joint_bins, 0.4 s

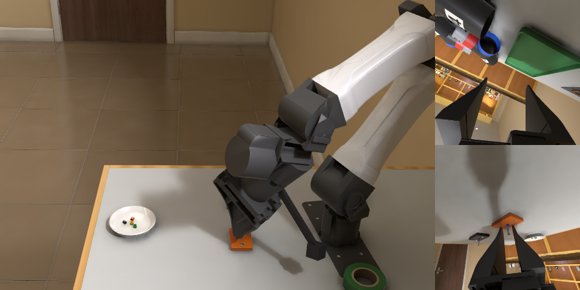R joints 17 -38 155 43 122 55, 229 -311 843, 42 -42 -80, 70 72 -1, 19. L joints -29 -42 143 35 55 -12, 292 327 947, 78 -22 -59, 8 96 -26, 75. Camera 420 351 1413, -18 -84 -51, -98 19 4

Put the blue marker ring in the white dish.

126 126 129 125 125 125 0 128 128 128 128 128 128 255
